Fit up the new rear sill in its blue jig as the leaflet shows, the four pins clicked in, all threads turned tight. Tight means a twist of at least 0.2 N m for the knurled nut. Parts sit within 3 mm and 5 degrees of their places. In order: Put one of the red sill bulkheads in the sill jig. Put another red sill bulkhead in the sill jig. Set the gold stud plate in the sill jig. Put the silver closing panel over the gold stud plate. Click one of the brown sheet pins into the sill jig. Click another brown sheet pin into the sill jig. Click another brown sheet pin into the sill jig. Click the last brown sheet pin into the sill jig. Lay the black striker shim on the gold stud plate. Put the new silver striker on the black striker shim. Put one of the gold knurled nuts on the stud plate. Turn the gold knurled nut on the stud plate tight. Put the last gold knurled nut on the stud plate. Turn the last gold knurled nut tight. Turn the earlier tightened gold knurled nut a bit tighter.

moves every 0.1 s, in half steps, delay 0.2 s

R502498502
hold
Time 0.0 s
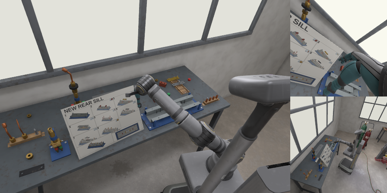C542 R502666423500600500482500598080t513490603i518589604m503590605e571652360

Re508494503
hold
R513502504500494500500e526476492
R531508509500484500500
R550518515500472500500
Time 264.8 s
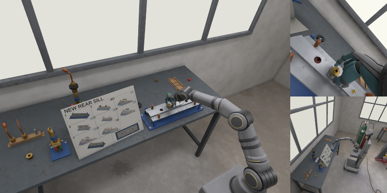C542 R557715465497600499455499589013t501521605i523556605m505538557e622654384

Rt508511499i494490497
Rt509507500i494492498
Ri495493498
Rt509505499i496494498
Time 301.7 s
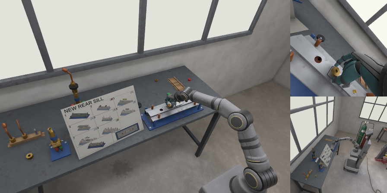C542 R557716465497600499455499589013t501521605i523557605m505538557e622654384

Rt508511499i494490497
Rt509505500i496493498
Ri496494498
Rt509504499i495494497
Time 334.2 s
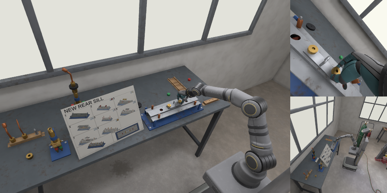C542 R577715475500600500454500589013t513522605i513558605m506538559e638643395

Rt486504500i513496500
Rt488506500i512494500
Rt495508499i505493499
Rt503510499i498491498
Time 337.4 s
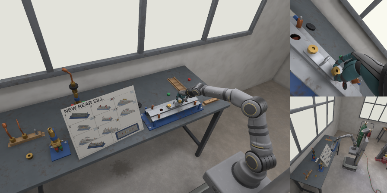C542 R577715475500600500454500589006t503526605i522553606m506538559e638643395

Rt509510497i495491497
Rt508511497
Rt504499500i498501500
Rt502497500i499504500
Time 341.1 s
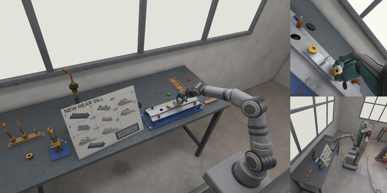C542 R577715475500600500454500589005t502527605i524552606m506538559e638643395

Rt511508497i494493497
Rt510509497i495492497
Rt509510497
Rt505501500i497500500
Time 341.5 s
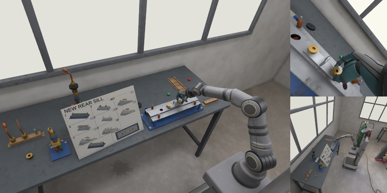C542 R577716475500600500454500589009t507524605i518555606m506538559e638643395

Rt503499500i498502500
Rt502496500i498504500
Rt499497500i501503500
Rt494499500i506501500
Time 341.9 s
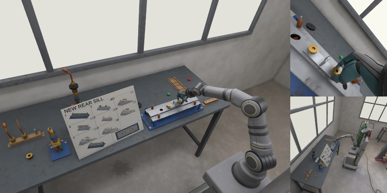C542 R577715475500600500454500589012t513522605i513557606m506538559e638643395

Rt488502500i511498500
Rt486506500i513495500
Rt491507500i509493500
Rt498509499i502492499
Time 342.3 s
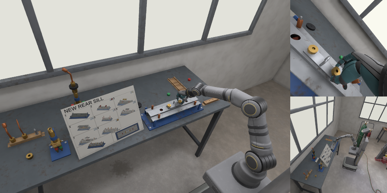C542 R577715475500600500454500589016t508520605i518559606m506538559e638643395

Rt505511499i496490498
Rt508511498i494490497
Rt509507499i496493498
Ri496493498
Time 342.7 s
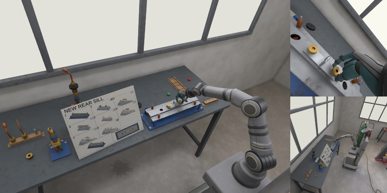C542 R577715475500600500454500589004t500528605i525551605m506538559e638643395

Rt509506499i496494498
Rt510506499i495494498
Rt510507498i494494497
Rt511508497i494493497
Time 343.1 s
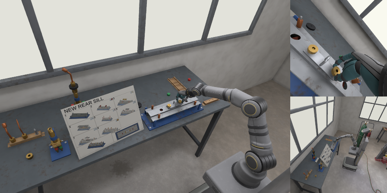C542 R577715475500600500454500589005t502527605i523552605m506538559e638643395

Rt510509497i494492497
Rt510510497
Ri497491498
Rt504500500i497501500
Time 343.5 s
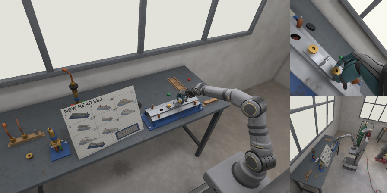C542 R577716475500600500454500589010t508524605i517555605m506538559e638643395

Rt503497500i498504500
Rt501496500i500504500
Rt496498500i504502500
R502500501t490501500i510499500
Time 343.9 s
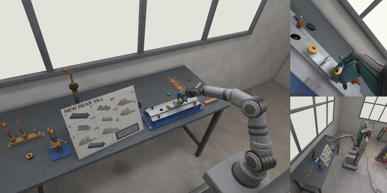C542 R577715475500600500454500589013t513522605i512558606m506538559e638643395

Rt486505500i513496500
Rt488506500i511494500
Rt495508499i505493499
Rt503510499i498491498
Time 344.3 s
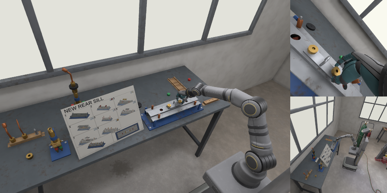C542 R577715475500600500454500589014t505521605i521558606m506538559e638643395

Rt508511499i495489498
Rt509507499i495492498
hold
Rt509506499i495493498
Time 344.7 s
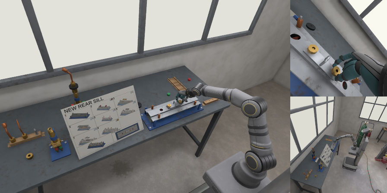C542 R577716475500600500455500589003t500528605i525551605m506538559e638643395

Rt509506499i494494498
Rt510506498i494494497
Rt511507498i494493497
Rt511508498i495492497
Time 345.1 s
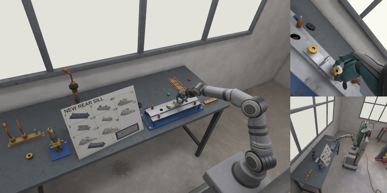C542 R577716475500600500454500589005t503527605i522552606m506538559e638643395

Rt510509497i495492497
Rt509510497
Rt505501500i497500500
Rt503498500i498503500
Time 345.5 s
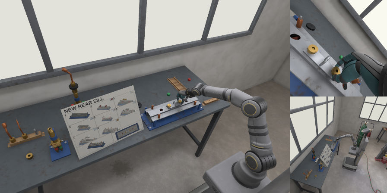C542 R577716475500600500454500589010t509523605i516555606m506538559e638643395

Rt502496500i499504500
Rt498497500i502503500
Rt492499500i507501500
Rt487503500i512497500
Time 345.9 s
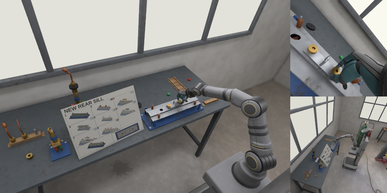C542 R577716475500600500454500589014t513521605i512558606m506538559e638643395

Rt487506500i513494500
Rt492508499i508493499
Rt500509499i501492499
Rt506511499i495490498
